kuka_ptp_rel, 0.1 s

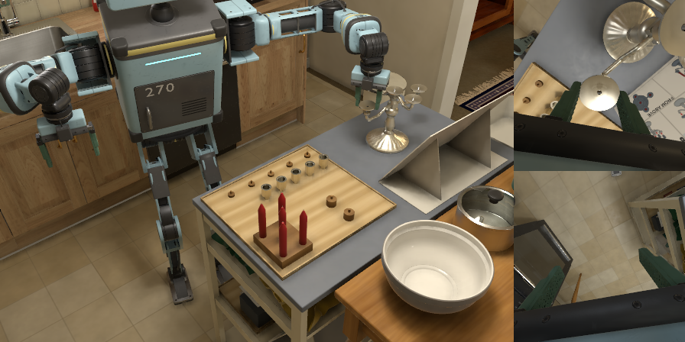R joints 134 72 -96 121 -74 101 -130, 378 -346 290, 0 0 -100, 0 100 0, 110. L joints 111 92 -87 103 89 -97 -35, 359 566 201, -3 4 -100, 71 70 0, 53. Torso joints 462. Base. Camera 1551 -259 1077, -73 26 -63, 37 93 -4

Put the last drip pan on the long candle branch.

L: PTP_REL {A1 -0.23, A2 0.02, A3 -0.16, A4 0.18, A5 -0.06, A6 0.38, A7 0.16}
L: GRIP(42.9)
